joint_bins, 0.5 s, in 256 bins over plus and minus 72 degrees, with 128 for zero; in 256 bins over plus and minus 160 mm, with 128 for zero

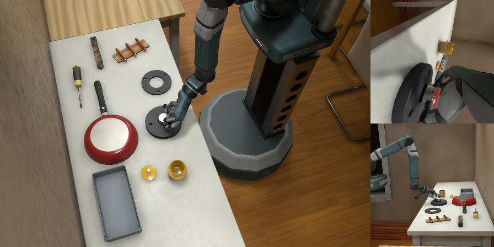R joints -20 58 124 -63 -66, 563 161 37, 74 -31 -60, 39 92 1, 20, tips 16 23 106, 17 70 108, 6 45 63. Torso joints 755. Base. Camera 793 875 1293, -21 -46 -87, -92 39 2

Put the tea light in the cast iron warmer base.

127 134 128 116 123 12 128 128 128 128 128 128 128 128 128 128 128 128 128
